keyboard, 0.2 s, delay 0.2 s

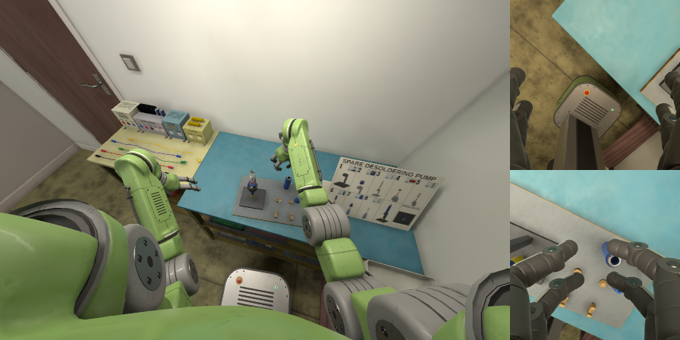R 132 640 486, -2 98 19, 95 -4 30, 26, tips 18 -23 146, 18 19 146, -18 19 146, -18 -19 146. L -305 614 316, 5 98 17, 87 -13 47, 126, tips 18 74 147, 18 -74 147, -18 -74 147, -18 74 147. Base. Camera 846, 0 82 58, 100 0 0

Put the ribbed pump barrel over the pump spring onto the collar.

R> d11 f14 s4 k2 q1 thumb 0 0 1 index 0 5 1 middle 0 5 1 ring 0 -5 1
